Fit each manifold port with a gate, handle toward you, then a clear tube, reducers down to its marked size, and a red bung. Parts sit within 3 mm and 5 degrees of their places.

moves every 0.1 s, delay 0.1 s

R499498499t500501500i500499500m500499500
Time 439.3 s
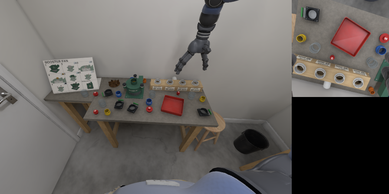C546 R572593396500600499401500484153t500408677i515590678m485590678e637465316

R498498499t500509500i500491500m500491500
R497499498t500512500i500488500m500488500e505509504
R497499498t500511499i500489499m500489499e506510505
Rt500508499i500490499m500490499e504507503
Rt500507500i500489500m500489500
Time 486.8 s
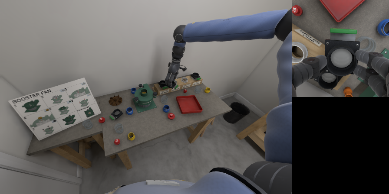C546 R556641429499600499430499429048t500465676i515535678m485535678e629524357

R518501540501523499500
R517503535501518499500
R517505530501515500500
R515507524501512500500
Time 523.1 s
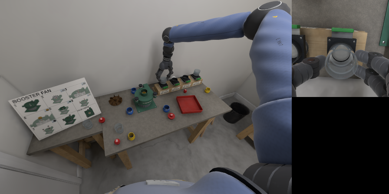C546 R541648443500600500406500465049t500464676i515535678m485535678e611525367

Rt500497500i500503500m500503500
Rt500496500i500504500m500504500
Rt500491500i500509500m500509500
Ri500507500m500507500
hold
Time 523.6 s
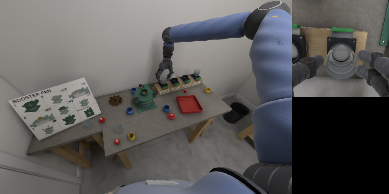C546 R541648443500600500406500465062t500457676i515542678m485542678e611525367

R500497498t500496500i500503500m500503500
R500490498t500497500i500503500m500503500e498496500
R499482498i500503500m500503500e498491499
R495476495
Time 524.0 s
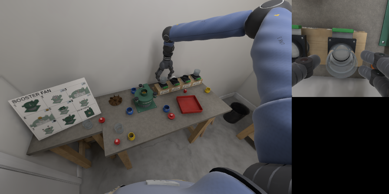C546 R541644443500600500406500465072t500452676i515546678m485546678e611522366

R491475489
R482479478
R474486468
R466493458e497496500
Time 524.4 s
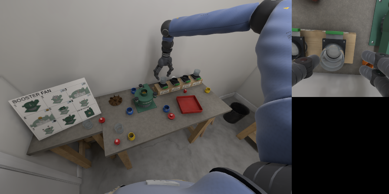C546 R535636435500600500406500465073t500452676i515547678m485547678e612518365

R461495453e495496501
R458497450e490499504
R458499449e489501505
R458501448e487502506
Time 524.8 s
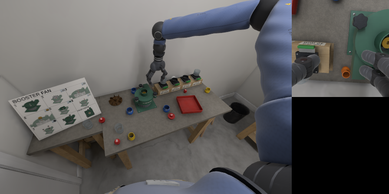C546 R520635417500600501406501465073t500452676i515547678m485547678e610516365

R457502449e479492506
R457502449e472485506
R457501448e471490507
R458502448e471500509
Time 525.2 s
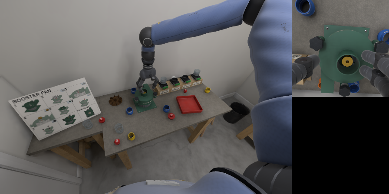C546 R503637396501600501406501465073t500452676i515547678m485547678e601512367

R458503449e470504510
R458503449e467504510
R458503449e463503509
R458504449e461505509
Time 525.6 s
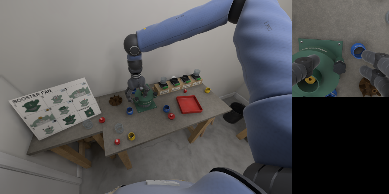C546 R486638375501600501406501465073t500452676i515547678m485547678e587511371

R459505450e458506508
R462509453
R464512456
R469516461
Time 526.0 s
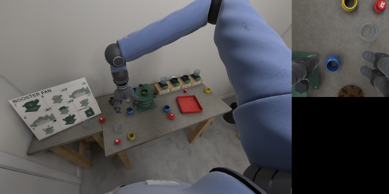C546 R469641355501600501406501465073t500452676i515547678m485547678e568513375

R473519467
R478523473499500501500e471519504
R482525478
R488525485
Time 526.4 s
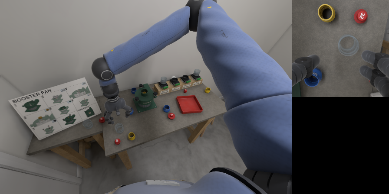C546 R459650343500600500406500465073t500452676i515547678m485547678e552519377

R493525490
R496522495
R498518497
R499509499
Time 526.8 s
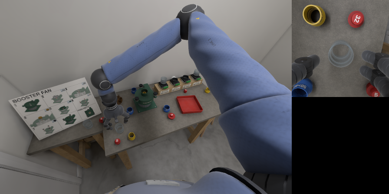C546 R456661339500600500406500465073t500452676i515547678m485547678e545528378

hold
R499499499
hold
hold
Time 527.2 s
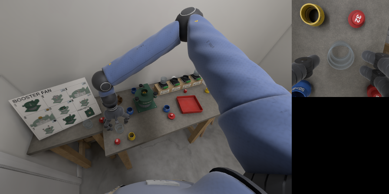C546 R456662339500600500406500465073t500452676i515547678m485547678e545530379

hold
R500501500
R500504500
R500508500
R500511500
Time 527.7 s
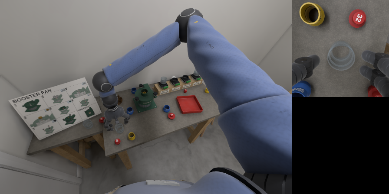C546 R456664340500600500406500465073t500452676i515547678m485547678e545531379

R500512499e499508501
R499511498t500504500i500496500m500496500
R499509498t500505500i500495500m500495500
R500506499
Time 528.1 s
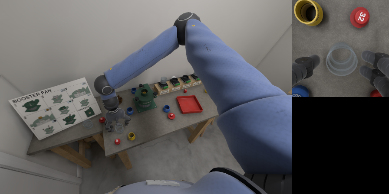C546 R457669339500600500406500465068t500454676i515545678m485545678e544535379

R500502500t500505500i500495500m500495500
R499500499t500503500i500498500m500498500
Rt500508499i500494499m500494499
R499499499t500506500i500494500m500494500
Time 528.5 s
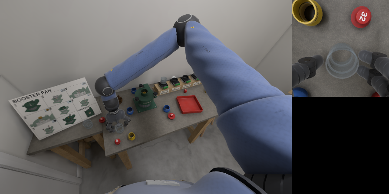C546 R457670340500600500406500465061t500458676i515541678m485541678e544536379

Rt500511500i500488500m500488500
Rt500503500i500498500m500498500
Rt500509498i500493499m500494499
Rt500517495i500488497m500489497
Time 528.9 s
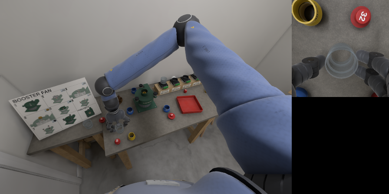C546 R457670340500600500406500465050t500464676i515537678m485536678e544536379

Rt500518495i500486497m500487497
Rt500519494i500483496m500485496
Rt500519495
Rm500485497
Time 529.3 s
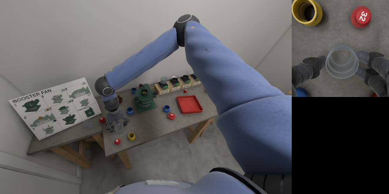C546 R457670340500600500406500465048t500466676i515536678m485535678e544536379

hold
R499498499
R499491499
R500481499
R501469500
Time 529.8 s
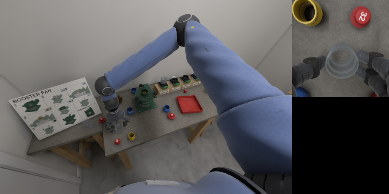C546 R457669340500600500406500465048t500466676i515536678m485535678e544535379

R503459502e512471496
R508450508e521461494
R515444514e533460493
R523446523e542462491
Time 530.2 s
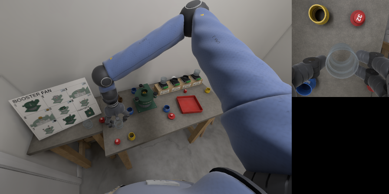C546 R459653341500600500406500465048t500466676i515536678m485535678e549523377

R531452531
R537463538
R542472542500500499500
R544482545e554490489
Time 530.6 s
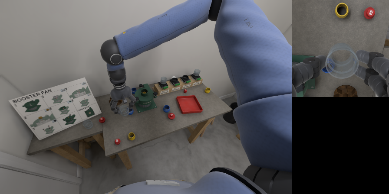C546 R471633354499600500406499465047t500466676i515536678m485535678e570509374

R545489546e551494488
R545493546e548500489
R546496546e545503489
R546496547e541502488
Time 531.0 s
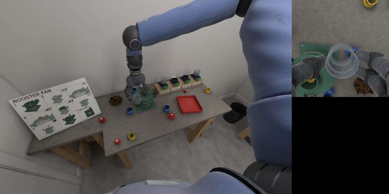C546 R490628374499600499406499465047t500466676i515536678m485535678e592506368

R547497547e537503488
R546496547e534503488
R546497546e530504489
R546496546e526504490
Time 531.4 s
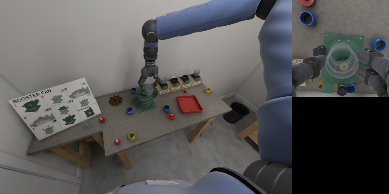C546 R510627394499600499406499465047t500466676i515536678m485535678e608507363

R546496546e523504491
R546496547e518504493
R546496547e514504494
R545496546e510504496
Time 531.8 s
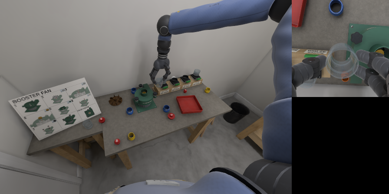C546 R530627414499600499406499465047t500466676i515536678m485535678e618508359

R544498545e507505498
R542499543e503504500
R539502540
R535504536
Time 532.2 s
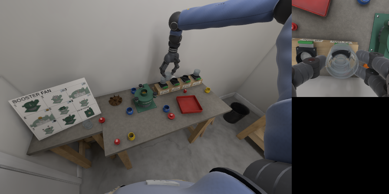C546 R549626433499600499406499465047t500466676i515536678m485535678e621509357

R531507532
R527510527
R523514523
R516517517e493512507
